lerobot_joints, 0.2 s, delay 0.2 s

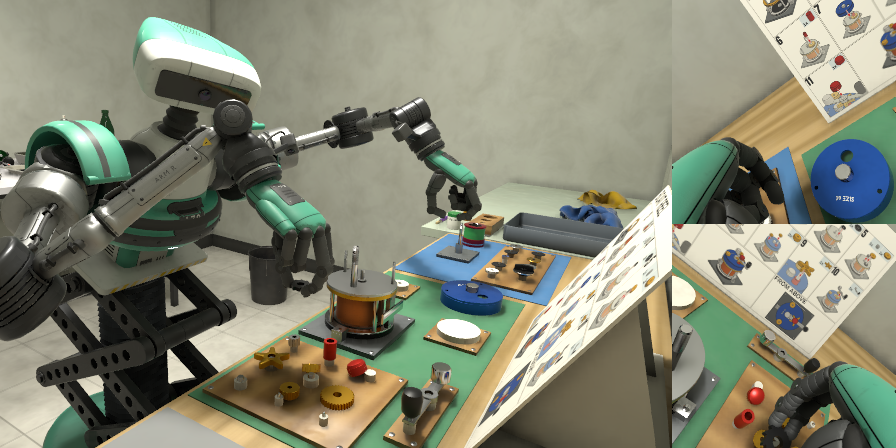R joints 85 46 -38 120 54 -105 49, 570 -176 115, 0 1 -100, 100 0 0, 21, tips 15 29 124, 24 65 125, 6 65 125, -10 42 56, -22 41 51. L joints 142 57 -104 103 78 -74 54, 638 235 133, 1 1 -100, -100 -10 -1, 9, tips 18 -30 106, 18 -65 108, 7 -44 74, -10 -40 66, -21 -39 59. Torso joints 69. Base. Camera 923 -683 356, -49 83 -25, 85 52 5
{"right_j1.pos": 85.4, "right_j2.pos": 45.9, "right_j3.pos": -38.1, "right_j4.pos": 119.5, "right_j5.pos": 53.7, "right_j6.pos": -104.8, "right_j7.pos": 49.1, "right_grip.pos": 21, "right_thumb_x.pos": 15.2, "right_thumb_y.pos": 29.4, "right_thumb_z.pos": 124.2, "right_index_x.pos": 24.2, "right_index_y.pos": 65.3, "right_index_z.pos": 125.1, "right_middle_x.pos": 5.9, "right_middle_y.pos": 64.5, "right_middle_z.pos": 125.3, "right_ring_x.pos": -10.4, "right_ring_y.pos": 42.1, "right_ring_z.pos": 56.4, "right_little_x.pos": -21.7, "right_little_y.pos": 41.4, "right_little_z.pos": 51.0, "left_j1.pos": 141.6, "left_j2.pos": 57.0, "left_j3.pos": -103.5, "left_j4.pos": 103.5, "left_j5.pos": 77.7, "left_j6.pos": -73.9, "left_j7.pos": 53.7, "left_grip.pos": 10, "left_thumb_x.pos": 17.8, "left_thumb_y.pos": -30.0, "left_thumb_z.pos": 106.4, "left_index_x.pos": 17.6, "left_index_y.pos": -64.6, "left_index_z.pos": 107.5, "left_middle_x.pos": 6.6, "left_middle_y.pos": -43.8, "left_middle_z.pos": 73.9, "left_ring_x.pos": -10.0, "left_ring_y.pos": -40.0, "left_ring_z.pos": 65.7, "left_little_x.pos": -21.1, "left_little_y.pos": -39.3, "left_little_z.pos": 59.4, "t1.pos": 69.2, "forward.pos": 0.0, "left.pos": 0.0, "turn_left.pos": 0.0}

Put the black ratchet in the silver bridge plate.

{"right_j1.pos": 109.7, "right_j2.pos": 33.4, "right_j3.pos": -58.5, "right_j4.pos": 107.5, "right_j5.pos": 60.4, "right_j6.pos": -104.3, "right_j7.pos": 61.4, "right_grip.pos": 6, "right_thumb_x.pos": 16.2, "right_thumb_y.pos": 40.4, "right_thumb_z.pos": 121.2, "right_index_x.pos": 23.2, "right_index_y.pos": 59.3, "right_index_z.pos": 124.1, "right_middle_x.pos": 5.9, "right_middle_y.pos": 59.5, "right_middle_z.pos": 123.3, "right_ring_x.pos": -10.6, "right_ring_y.pos": 42.4, "right_ring_z.pos": 56.1, "right_little_x.pos": -21.3, "right_little_y.pos": 41.3, "right_little_z.pos": 51.0, "left_j1.pos": 141.6, "left_j2.pos": 57.2, "left_j3.pos": -103.5, "left_j4.pos": 103.7, "left_j5.pos": 77.6, "left_j6.pos": -73.8, "left_j7.pos": 53.8, "left_grip.pos": 10, "left_thumb_x.pos": 17.7, "left_thumb_y.pos": -29.9, "left_thumb_z.pos": 106.4, "left_index_x.pos": 17.6, "left_index_y.pos": -64.6, "left_index_z.pos": 107.5, "left_middle_x.pos": 6.5, "left_middle_y.pos": -43.9, "left_middle_z.pos": 74.1, "left_ring_x.pos": -10.1, "left_ring_y.pos": -39.9, "left_ring_z.pos": 65.4, "left_little_x.pos": -21.1, "left_little_y.pos": -39.3, "left_little_z.pos": 58.6, "t1.pos": 69.4, "forward.pos": -0.2, "left.pos": 0.0, "turn_left.pos": 0.0}
